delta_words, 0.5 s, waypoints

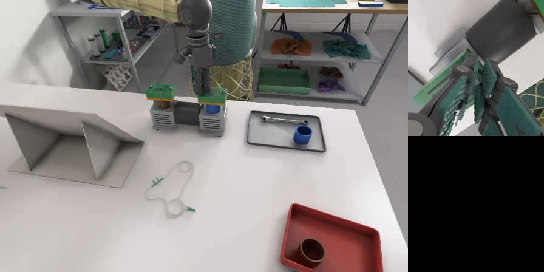R -31 429 657, 0 100 0, -36 0 93, 8. Base. Camera 603, -4 71 71, 100 5 0

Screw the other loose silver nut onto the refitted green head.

R down 1 cw 15 close 8 B500500500
